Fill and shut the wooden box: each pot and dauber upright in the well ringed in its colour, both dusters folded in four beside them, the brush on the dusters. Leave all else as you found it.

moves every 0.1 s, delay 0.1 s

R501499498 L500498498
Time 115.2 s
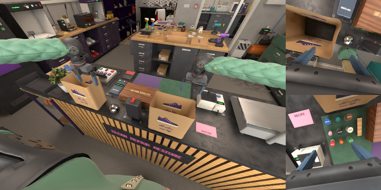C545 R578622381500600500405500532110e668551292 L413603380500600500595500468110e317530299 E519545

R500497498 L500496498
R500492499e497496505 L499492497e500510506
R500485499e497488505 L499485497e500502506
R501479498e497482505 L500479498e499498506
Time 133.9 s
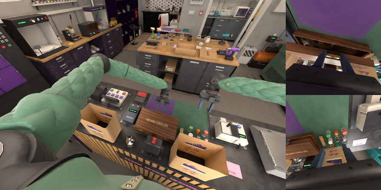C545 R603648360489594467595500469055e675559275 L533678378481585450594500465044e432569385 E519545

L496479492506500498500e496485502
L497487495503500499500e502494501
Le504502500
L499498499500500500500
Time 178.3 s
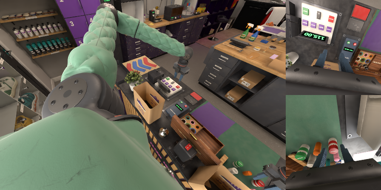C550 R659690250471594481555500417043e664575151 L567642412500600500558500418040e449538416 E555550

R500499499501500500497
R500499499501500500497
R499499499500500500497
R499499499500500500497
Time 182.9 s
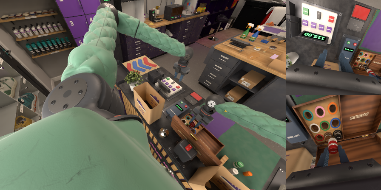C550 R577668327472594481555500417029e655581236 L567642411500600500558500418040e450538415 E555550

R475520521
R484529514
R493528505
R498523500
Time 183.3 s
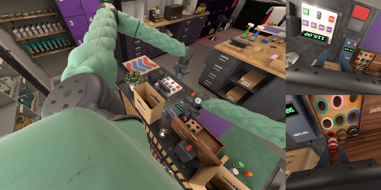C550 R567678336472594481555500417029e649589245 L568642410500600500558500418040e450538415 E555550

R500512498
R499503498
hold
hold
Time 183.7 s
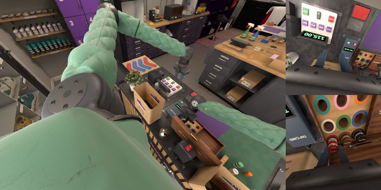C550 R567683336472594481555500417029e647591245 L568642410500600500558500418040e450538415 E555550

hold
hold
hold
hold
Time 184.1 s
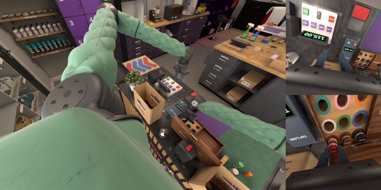C550 R567683336472594481555500417029e648591245 L568642410500600500558500418040e450538415 E555550

R500500498
R500502498
R500504498
R500504498
R500503499
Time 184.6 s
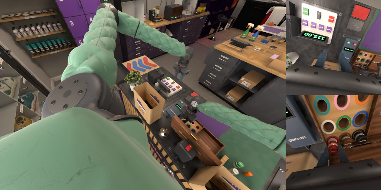C550 R567685336472594481555500417029e647592245 L568642410500600500558500418040e450538415 E555550

R499503499
R499503498
R500503498
R500503499
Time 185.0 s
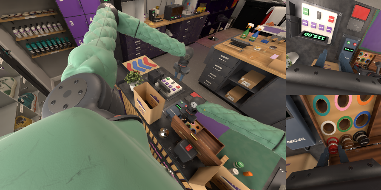C550 R567687336472594481555500417029e647593245 L568642410500600500558500418040e450538415 E555550

R499503499
R499501498
hold
hold
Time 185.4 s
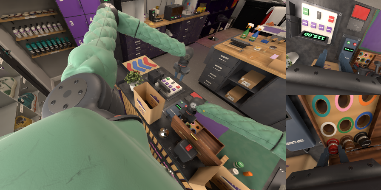C550 R567688336472594481555500417029e647594245 L568642410500600500558500418040e450538415 E555550

hold
R500499499500501500507
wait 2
R499498498
hold
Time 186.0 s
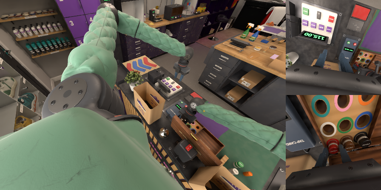C550 R567688336471594482554500416036e647594245 L568642410500600500558500418040e450538415 E555550

hold
hold
R500487499500499500500
R502476496500499500507
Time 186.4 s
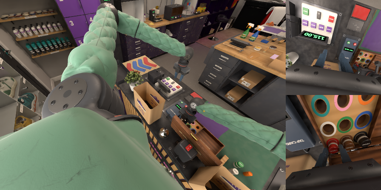C550 R567687336471594481555500416036e647593245 L568642410500600500558500418040e450538415 E555550

R511472485
R521475472500500500504
R525485465
R526494462
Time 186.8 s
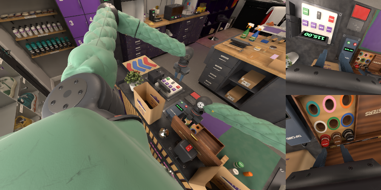C550 R575677326472594481555500417044e655586234 L568642410500600500558500418040e450538415 E555550

R525499462e515493467
R525500462
R524499463
R524499461
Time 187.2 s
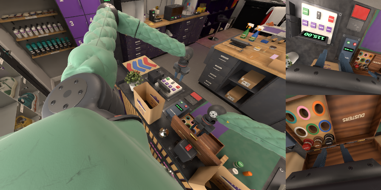C550 R585677311472594482555500417044e661583218 L567642411500600500558500418040e449538415 E555550

R525499459
R525499459
R526499458
R526499458e507491460
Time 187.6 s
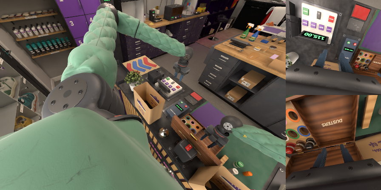C550 R597677293471594481555500417044e666580197 L567642411500600500558500418040e449538416 E555550

R525499459e505491461
R525499458e503493459
R525500458e502492458
R525499458
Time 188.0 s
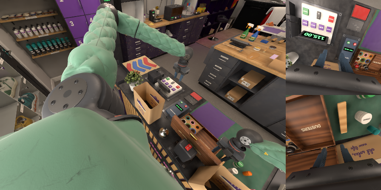C550 R608677276471594482555500417044e668576178 L567642411500600500558500418040e449538416 E555550

R525499458
R523500459500499500500
R524500458e495493462
R524499459e494492463
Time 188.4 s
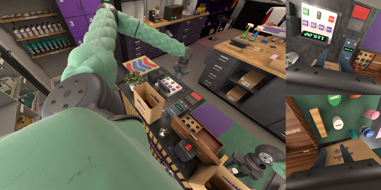C550 R619678258471594481556500417044e666572158 L567642411500600500558500418040e449538416 E555550

R523499460e493493465
R521501461e493492467
R520505462
R519509465
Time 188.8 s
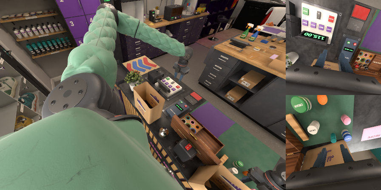C550 R629678242472594481556501417044e662568141 L567642412500600500558500418040e449538417 E555550

R514512471
R509511479
R504507489
hold
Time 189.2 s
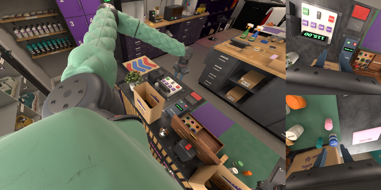C549 R633683233471594481556500417044e659569134 L567642412500600500558500418040e449538417 E555550

hold
hold
hold
hold
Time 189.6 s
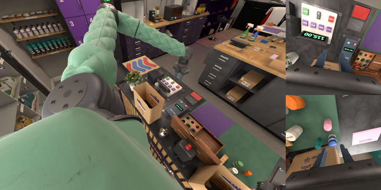C550 R633683233472594481556500417044e659569133 L567642412500600500558500418040e449538416 E555550

R500503499
R500507499
R499511499500501500500
R499513499
R499511499
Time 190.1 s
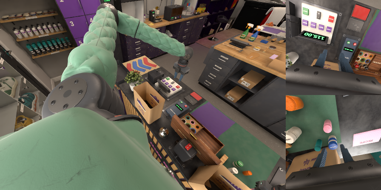C550 R633687233471594481555500416044e659571135 L567642412500600500558500418040e449538417 E555550

R500507498
R500502498
hold
R499499499
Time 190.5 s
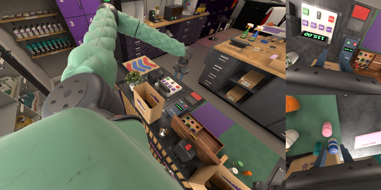C550 R633690233471594481555500416044e659572135 L567642412500600500558500418040e449538417 E555550

hold
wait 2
R500499499500500500497
hold
hold
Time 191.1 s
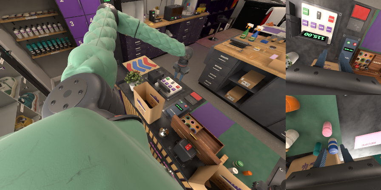C550 R633690233471594481555500416041e659572135 L567642412500600500558500418040e449538417 E555550

R499499499500500500497
hold
R499499499500500500497
Re503498507
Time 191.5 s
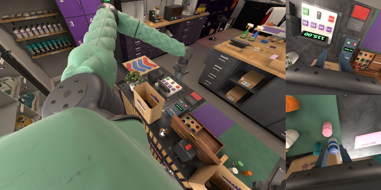C550 R633690233471594481555500416035e659572136 L567642412500600500558500418040e449538417 E555550

R500499499500500500497
hold
R499499499500500500497
hold
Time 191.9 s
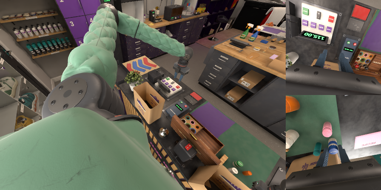C550 R633691233471594481555500416030e660572136 L567642412500600500558500418040e449539417 E555550

R499499499500500500497
hold
R499499499500500500497
R500499499501500500497
R500499499501500500497
hold
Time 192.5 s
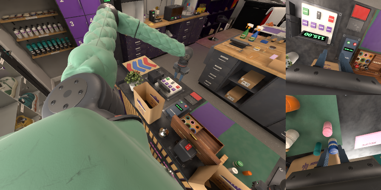C550 R633691233471594482555501416029e660572136 L567642412500600500558500418040e449539417 E555550

hold
R499486499
R499472499
R499463499499500499500
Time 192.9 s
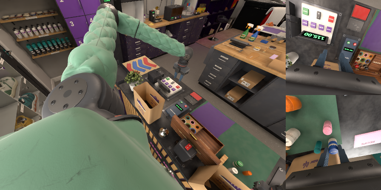C550 R633685233471594482555501416029e659569134 L567642412500600500558500418040e449539416 E555550

R497461502
R492464515e507488514
R486471529e512494530
R484481537e514500539
